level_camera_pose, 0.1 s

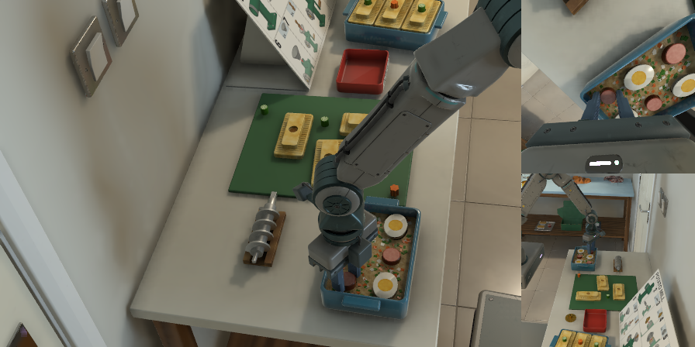R 12 999 708, 0 100 0, 71 0 70, 29. Base. Camera 1047, -9 72 69, 99 13 0
R503750427500600500571500570029 B500500500

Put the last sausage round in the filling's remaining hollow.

R503750427500600500571500570033
